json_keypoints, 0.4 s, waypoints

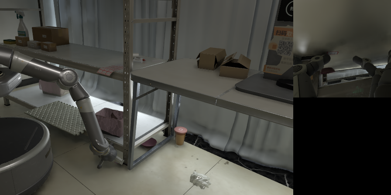R 653 97 24, 29 60 -74, -78 60 17, 62, tips 0 -45 167, 30 125 157, 0 40 169, -30 125 157. Camera 614 -1237 957, 17 92 -36, 99 -16 3
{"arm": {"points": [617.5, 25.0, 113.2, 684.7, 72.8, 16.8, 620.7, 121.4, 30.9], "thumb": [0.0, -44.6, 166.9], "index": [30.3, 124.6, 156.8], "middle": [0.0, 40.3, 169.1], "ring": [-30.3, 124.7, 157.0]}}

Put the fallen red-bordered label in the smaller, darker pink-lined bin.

{"arm": {"points": [614.6, 29.2, 109.8, 677.3, 80.5, 13.8, 619.2, 124.1, 27.7], "thumb": [0.0, -36.6, 165.9], "index": [30.3, 124.7, 156.7], "middle": [0.0, 40.4, 169.0], "ring": [-30.3, 124.7, 157.2]}}
